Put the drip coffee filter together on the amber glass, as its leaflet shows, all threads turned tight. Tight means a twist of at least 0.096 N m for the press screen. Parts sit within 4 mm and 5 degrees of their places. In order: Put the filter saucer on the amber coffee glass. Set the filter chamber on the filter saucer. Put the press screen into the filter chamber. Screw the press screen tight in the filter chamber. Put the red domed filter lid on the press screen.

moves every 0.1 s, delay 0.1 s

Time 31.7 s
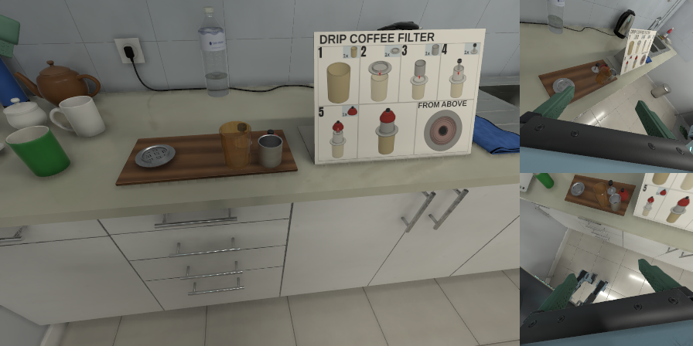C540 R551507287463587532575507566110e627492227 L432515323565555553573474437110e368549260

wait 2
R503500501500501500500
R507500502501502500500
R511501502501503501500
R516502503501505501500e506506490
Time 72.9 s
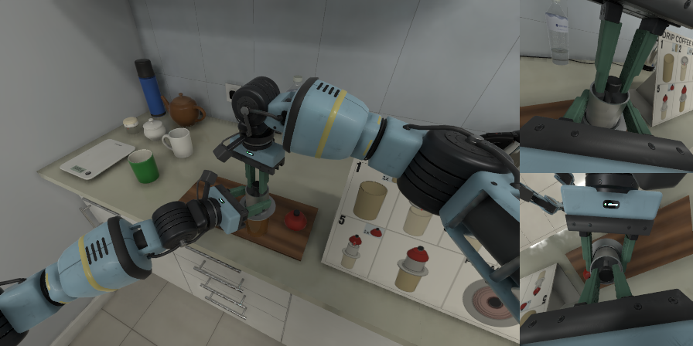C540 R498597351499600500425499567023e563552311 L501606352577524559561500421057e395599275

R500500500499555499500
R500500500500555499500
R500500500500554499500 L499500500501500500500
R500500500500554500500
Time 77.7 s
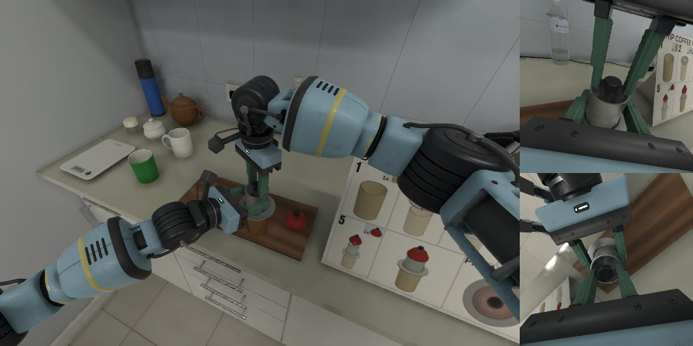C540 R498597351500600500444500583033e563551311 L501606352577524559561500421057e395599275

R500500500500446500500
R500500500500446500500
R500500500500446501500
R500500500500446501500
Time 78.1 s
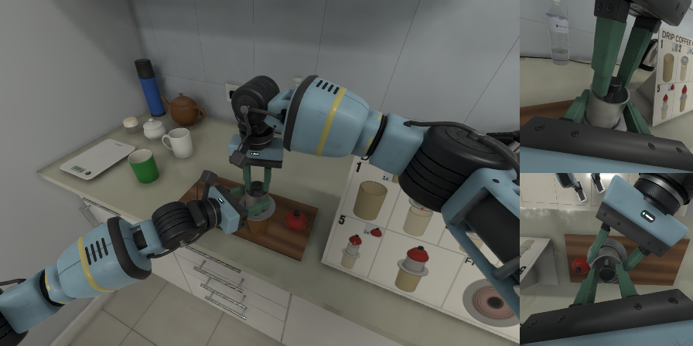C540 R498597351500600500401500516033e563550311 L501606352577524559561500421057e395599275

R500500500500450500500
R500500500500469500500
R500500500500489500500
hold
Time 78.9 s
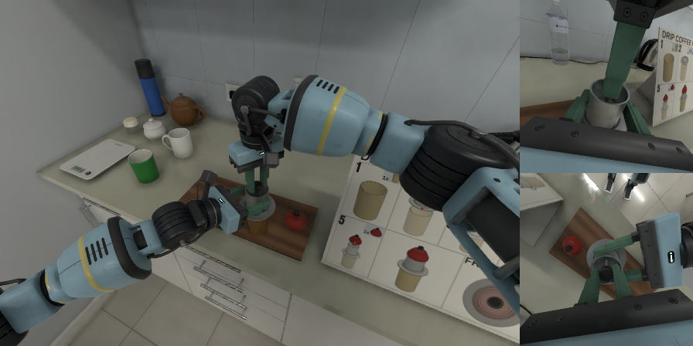C540 R498597351499600500414499449023e563550311 L501606352577524559561500421057e395599275

R501500500500504500500
R501500500500523499500
R500500500500543499500
R500500501500552499500
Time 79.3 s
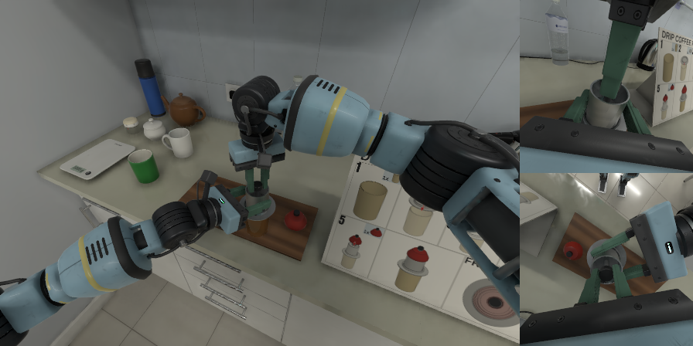C540 R498597351500600499404499471023e564550311 L501606352577524559561500421057e395599275

R500500501500554499500e499505500
R501500500500555499500
R501500500500554499500
R501500500500554499500
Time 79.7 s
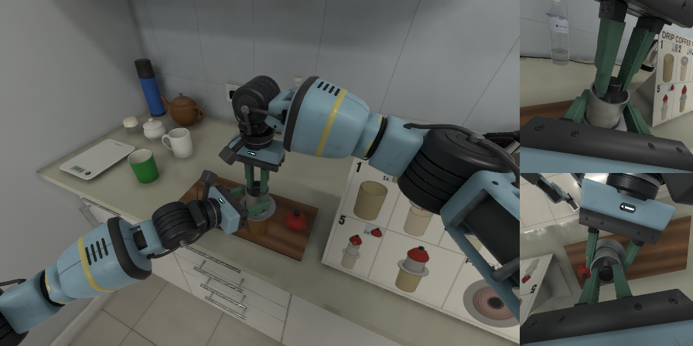C540 R498597351499600500414499550023e563551311 L501606352577523559561500421057e395599275

R501500500500554499500
R501500500500554499500
R501500500500554499500
R501500500499554499500
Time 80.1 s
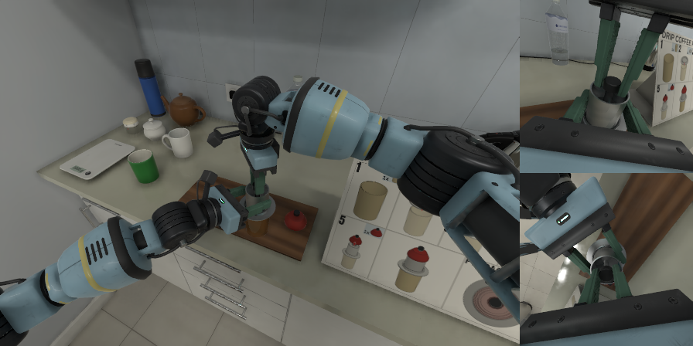C540 R498597351499600500478499598023e564552311 L501606352577524559561500421057e395599275

R501500500499554499500
R501500500500554499500
R501499500500554499500
R501499500500554499500
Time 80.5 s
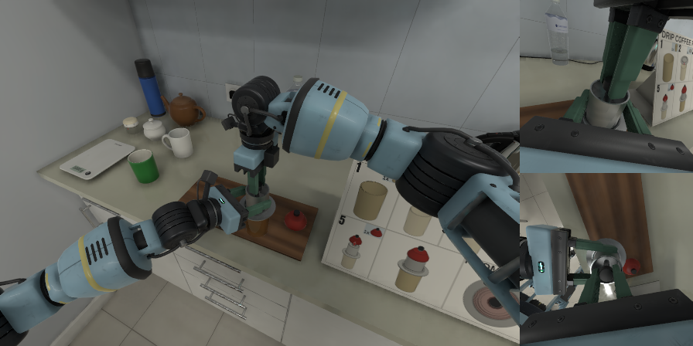C540 R498597351500600500548500588023e563553311 L501606352577524559561500421057e395599275

R500500500500555499500
R500500500500555499500
R501500500500554500500 L499500500
R501499500500554500500
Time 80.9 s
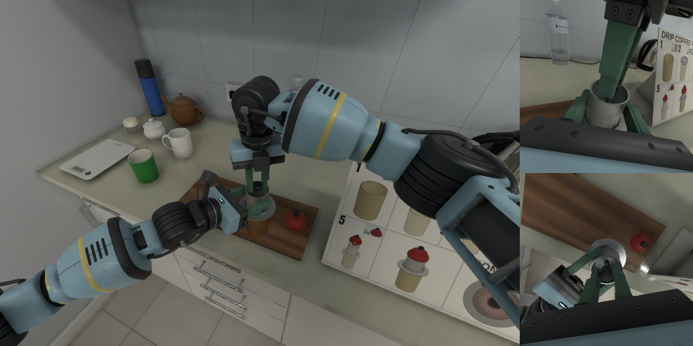C540 R498597351499600500599500514023e563553311 L501606352577523559561500421057e395599275

R501499500499554499500
R500500500499554499500e496506499
R500500500500554499500
R500500500500554499500
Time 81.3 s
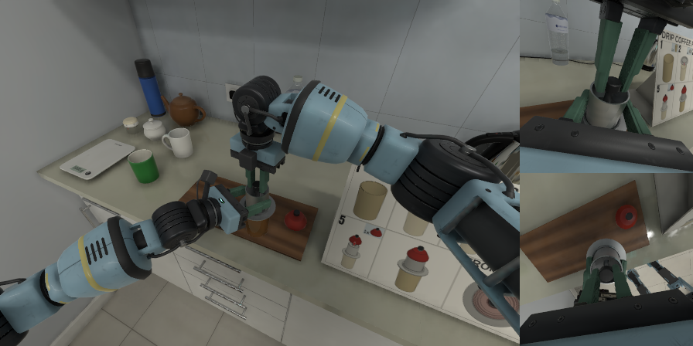C540 R498597351499600500577501437023e563556311 L501606352577524559561500421057e395599275

R501500500499554499500
R501499500499554499500
R500499500500550499500
R500500500500531500500
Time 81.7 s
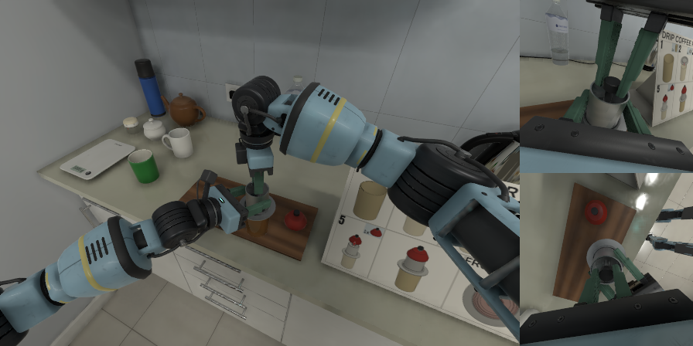C540 R498597351500600500507500400023e562557311 L501606352577524559561500421057e395599276

R500500500500511500500
hold
hold
R500499500500500500510
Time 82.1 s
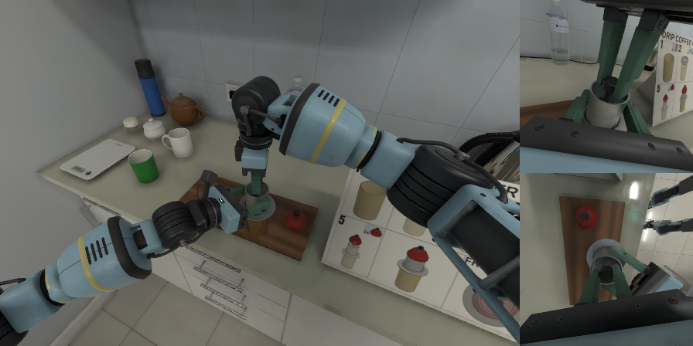C540 R498597351500600500488500401023e562558311 L501606352577524559561500421057e395599275

hold
hold
hold
R500501500500496500500
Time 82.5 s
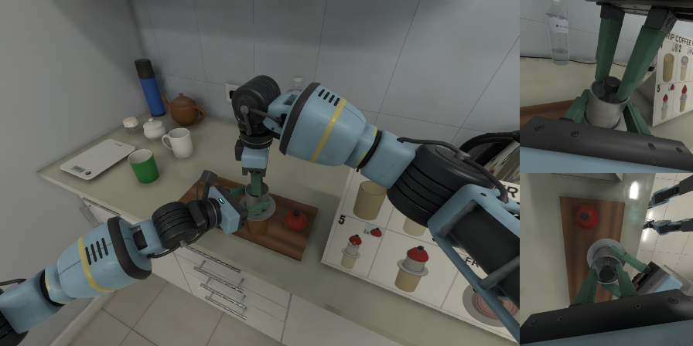C540 R498597351500600500488500401033e562558311 L501606352577524559561500421057e395599275

R500500500500477500500
R500500500500456500500
R500500500500447500500
R500500500500446500500
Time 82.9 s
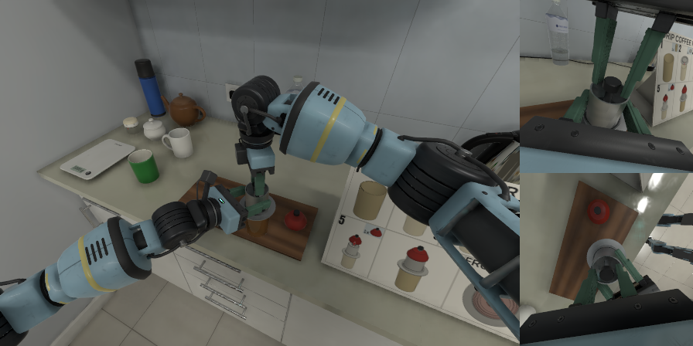C540 R498597351500600500533500406033e562557311 L501606352577524559561500421057e395599275

R500499500500446501500
R501500500500446501500
R501500500500446500500
R500500500500446500500
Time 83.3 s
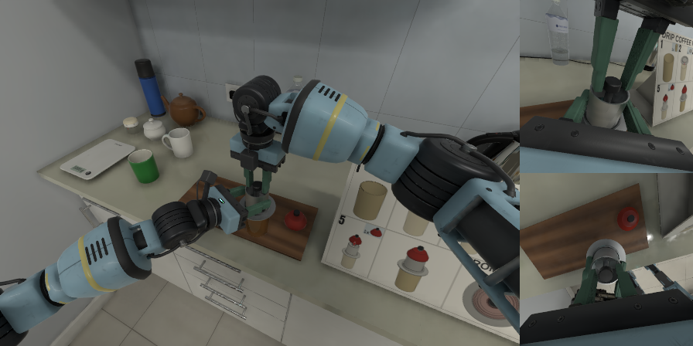C540 R498597351500600500592500460033e563555311 L501606352577524559561500421057e395599275

R499500500500446501500
R500500500500447501500
R500499500500446500500
R500500500500446500500
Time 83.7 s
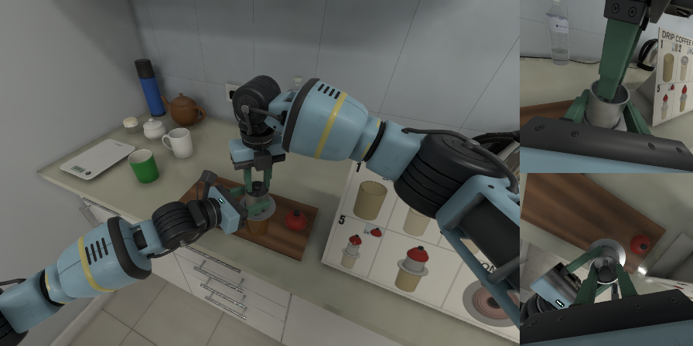C540 R498597351500600500592500540033e563553311 L501606352577524559561500421057e395599275

R500500500500446501500
R500500500500446501500
R500500500501446501500
R499500500500446500500
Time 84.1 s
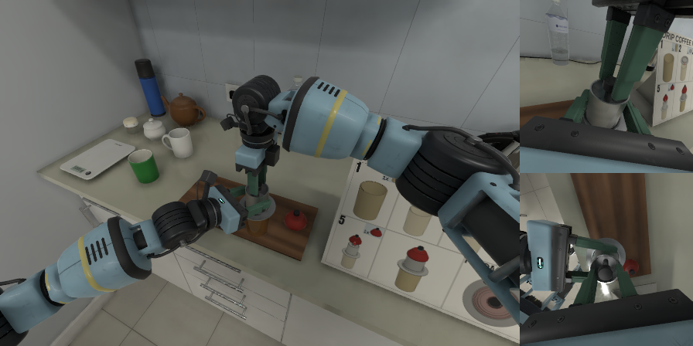C540 R498597351500600500533500594033e563552311 L501606352577524559561500421057e395599275

R500499500500446500500
R500500500500446501500
R500500500500446501500
R500500499500446500500
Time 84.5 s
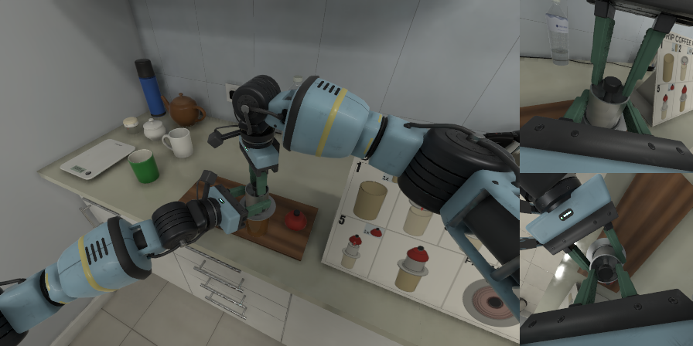C540 R498597351499600500453500588033e563551311 L501606352577524559561500421057e395599275

R500500500500446500500
R500500500500446500500
R500500500500446501500
R500500500500446501500
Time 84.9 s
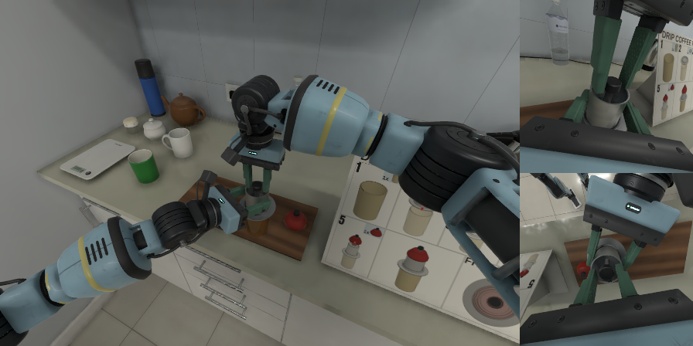C540 R498597351500600500403500526033e563550311 L501606352577524559561500421057e395599275

R500500500500446500500
R500499500500450500500
R500499500500469500500
R500500500500489500500
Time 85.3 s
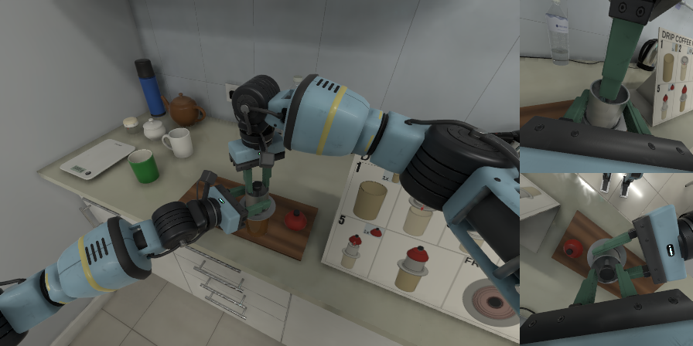C540 R498597351500600500412500452033e564549311 L501606352577524559561500421057e395599275

hold
R500500500500501500467
hold
R500500500500500500500
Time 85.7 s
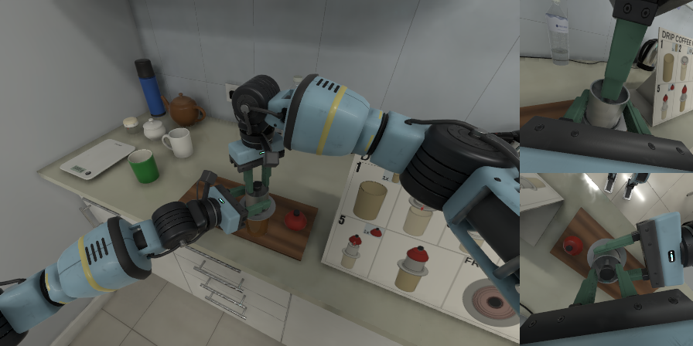C540 R498597351500600500414500449027e563549311 L501606352577524559561500421057e395599275

hold
R500500500500504500500
R500500500500523500500
R500500500500543499500
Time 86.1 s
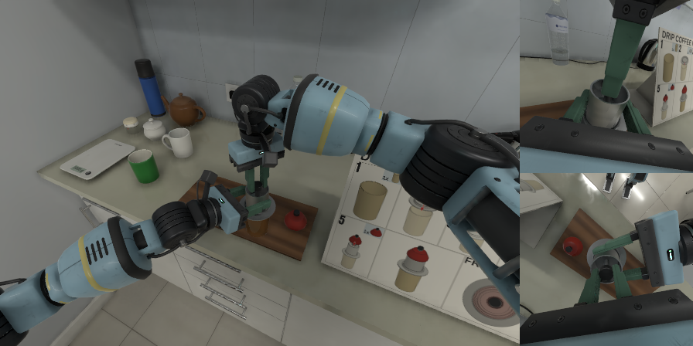C540 R498597351499600500411499455023e563549311 L501606352577524559561500421057e395599275

R500500500500552499500
R500500500500554499500e500505500
R501500500500554499500
R501500500500554499500
